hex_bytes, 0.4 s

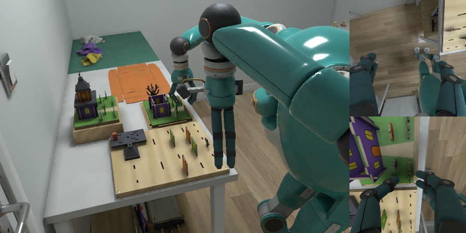R -3 569 1172, 2 100 0, 96 -2 26, 34, tips 0 -27 146, 12 24 147, -12 25 147. L 68 359 548, 0 100 0, 1 0 100, 126, tips 0 75 145, 12 -74 147, -12 -74 147. Base. Camera 631, -4 48 88, 100 7 0

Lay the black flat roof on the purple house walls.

7145F766F81280B4F34868007248038008DB8028008E1802800800800800800800000800800800800800800800800800800800800
